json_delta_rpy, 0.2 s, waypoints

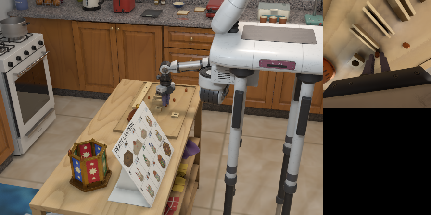R 550 -348 32, 0 1 -100, -54 -84 -1, 17. Base. Camera 53 1685 1181, 22 -84 -49, -97 -24 -2

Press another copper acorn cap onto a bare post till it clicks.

{"arm": {"position": {"x": 0.1, "y": 0.2, "z": 0.3}, "rotation": {"roll": 0.0, "pitch": -0.1, "yaw": 0.0}, "grip": 0.00}}
